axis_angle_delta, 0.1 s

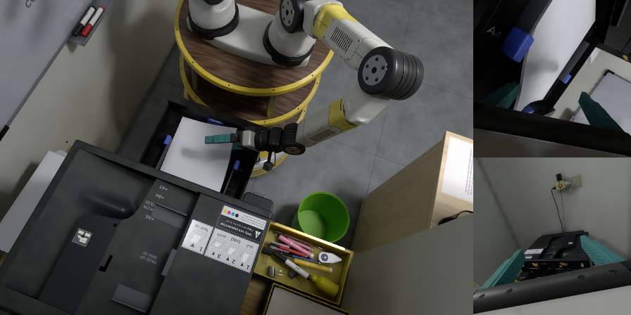R 368 -221 633, 93 34 -12, 34 -94 -4, 110. L 451 33 91, 14 -84 -52, 36 -44 82, 110. Camera 921 200 1204, -37 -8 -93, -34 94 6

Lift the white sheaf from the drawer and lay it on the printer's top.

right position: 0.0 0.0 0.0; rotation: 0.10 -0.79 -0.60 0.1
left position: -0.7 -0.7 0.4; rotation: -0.19 -0.86 0.47 9.1
